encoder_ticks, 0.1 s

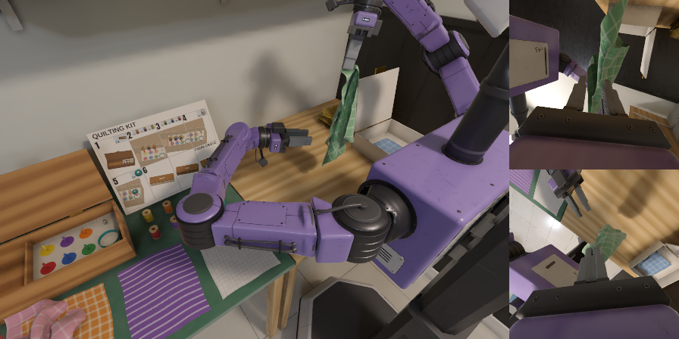R joints 118 27 111 84 3 -145 -93, 405 -55 460, -7 25 -97, 70 -67 -22, 2. L joints 86 57 87 105 15 -79 -71, 412 61 256, -41 -91 -10, 91 -41 0, 30. Torso joints 691. Base. Camera -65 541 717, 64 -38 -67, -53 -85 -2
3396,2354,3309,3006,2085,400,987,2,3027,2700,3038,3237,2214,1153,1236,30,691,0,0,2048

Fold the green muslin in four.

3396,2354,3309,3006,2085,400,987,3,3027,2701,3038,3237,2214,1153,1236,30,691,0,0,2048
